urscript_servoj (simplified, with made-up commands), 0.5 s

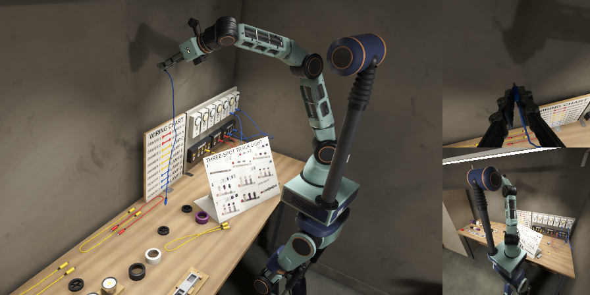R joints -34 21 38 59 -58 70 57, 508 457 681, 81 18 -56, 22 -98 0, 11. Torso joints 425. Base. Camera -433 1258 1036, 55 -69 -48, -74 -67 10
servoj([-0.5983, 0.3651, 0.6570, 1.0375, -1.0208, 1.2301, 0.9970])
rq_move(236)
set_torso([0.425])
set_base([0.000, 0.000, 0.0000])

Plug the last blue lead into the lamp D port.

rq_move(255)
